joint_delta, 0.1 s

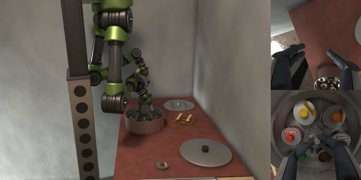R joints -60 -23 121 -39 -98 -97, 248 -64 859, -4 -3 -100, -87 49 2, 6, tips 0 -11 144, 12 12 146, -12 12 145. L joints 12 -23 140 21 -95 139, 313 249 963, -14 11 -98, 81 -56 -18, 58, tips 0 38 145, 12 -37 147, -12 -37 147. Torso joints 691. Base. Camera -135 -1310 1448, 24 92 -30, 96 -26 -3

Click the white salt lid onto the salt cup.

R501502507499491492494t500512495i500490496m500491497 L500500501500500500501t500500500i500500500m500500500 B500500500
